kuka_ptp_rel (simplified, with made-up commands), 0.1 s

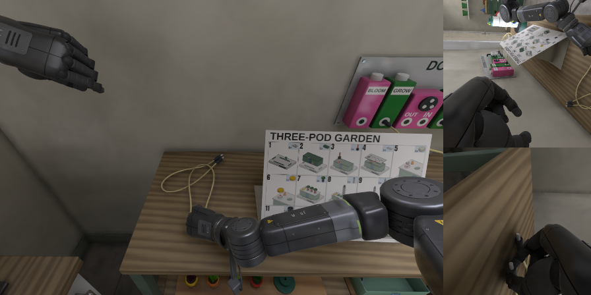R joints 81 24 -108 114 8 -49 22, 461 52 14, 73 -2 -68, 4 100 1, 1, tips 15 35 124, 18 58 125, 6 44 67, -10 40 60, -21 39 54. L joints 98 59 -50 91 117 -82 -80, 504 260 403, 68 -18 -71, 26 96 0, 13, tips 15 -27 124, 15 -67 126, 7 -43 74, -10 -40 66, -21 -39 59. Torso joints 248. Base. Head 0 33. Camera 123 2 549, 79 0 -61, 0 -100 0

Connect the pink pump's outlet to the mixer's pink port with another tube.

R: PTP_REL {A1 0.73, A2 0.13, A3 0.20, A4 0.53, A5 0.90, A6 -0.22, A7 -0.23}
R: GRIP(0.4)
R: SET_thumb({thumb_x 0.3, thumb_y 1.0, thumb_z 0.2})
R: SET_middle({middle_x 0.0, middle_y 0.1, middle_z -1.7})
R: SET_ring({ring_x 0.1, ring_y 0.1, ring_z -1.5})
R: SET_little({little_x 0.0, little_y 1.0, little_z -0.9})
L: PTP_REL {A1 0.06, A2 -0.47, A3 -0.43, A4 -0.45, A5 -0.22, A6 0.05, A7 1.67}
L: GRIP(13.3)
